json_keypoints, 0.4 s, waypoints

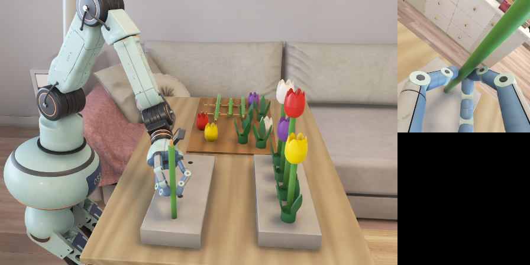R 395 -391 124, 27 -88 -39, -96 -28 -2, 9, tips 0 -17 147, 10 8 144, -1 8 141. Base. Camera 533 -1145 665, -8 89 -45, 100 8 -1
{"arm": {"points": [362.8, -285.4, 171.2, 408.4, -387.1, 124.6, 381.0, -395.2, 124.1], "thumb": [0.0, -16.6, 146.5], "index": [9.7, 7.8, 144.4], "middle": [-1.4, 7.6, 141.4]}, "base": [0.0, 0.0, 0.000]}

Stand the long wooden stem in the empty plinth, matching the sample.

{"arm": {"points": [363.1, -286.2, 173.0, 410.3, -387.0, 125.3, 378.9, -396.2, 125.0], "thumb": [0.0, -20.0, 146.7], "index": [12.5, 9.2, 144.7], "middle": [-4.2, 9.7, 141.8]}, "base": [-0.1, 0.1, 0.000]}
